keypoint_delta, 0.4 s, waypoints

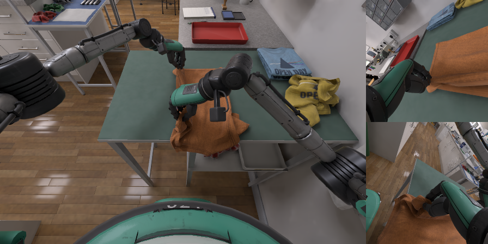R -3 380 268, -5 100 1, -96 -5 28, 0, tips 14 42 123, 17 58 126, 4 55 125, -13 48 122, -27 50 110. L -22 399 556, 12 99 8, -81 14 -57, 0, tips 16 -50 121, 22 -59 126, 5 -51 123, -13 -50 122, -27 -52 109. Base. Head 0 52. Camera 1341, 0 83 56, 100 0 0

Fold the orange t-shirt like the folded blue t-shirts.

R494521499501500500500500496t505526487i502479492m500492497r500500500l500500500 L498513500499500501499500501t503481490i498518493m500503498r500500500l500500500 B500500500
